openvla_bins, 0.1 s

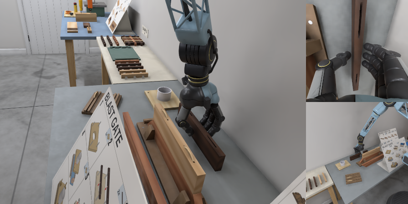R 153 86 787, 11 82 55, 95 -25 17, 34, tips 0 -30 176, 30 28 178, 0 27 178, -30 28 178. Camera 1305, 8 -86 -50

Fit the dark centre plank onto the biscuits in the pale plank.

128 128 128 128 128 128 55 128 129 128 128 127 128 128 126 128 128 127 128
